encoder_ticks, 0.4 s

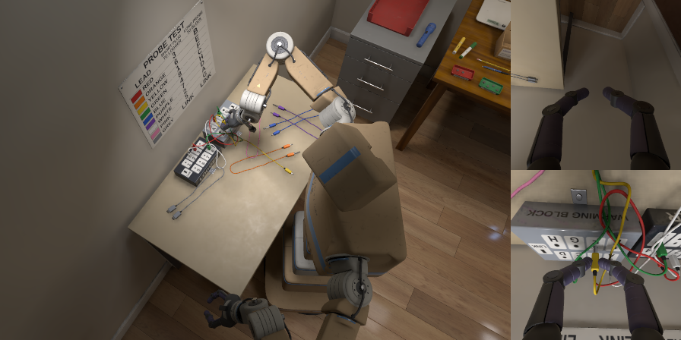R joints 120 48 -133 126 -69 -34 101, 439 -408 99, 53 -29 -79, 48 88 0, 6, tips 0 -13 146, 0 10 146. L joints 117 70 -109 139 -62 -27 54, 428 320 165, 67 -12 -73, 17 99 -1, 20, tips 0 18 146, 0 -18 147. Torso joints 452. Base. Camera 257 422 1389, 3 -43 -90, -100 -4 -2
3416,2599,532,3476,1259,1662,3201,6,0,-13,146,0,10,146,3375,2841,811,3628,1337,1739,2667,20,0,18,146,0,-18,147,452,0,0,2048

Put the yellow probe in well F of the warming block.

3376,2610,560,3467,1250,1640,3192,0,0,4,138,0,-13,134,3376,2840,812,3627,1336,1740,2668,20,0,19,146,0,-18,147,451,0,0,2048
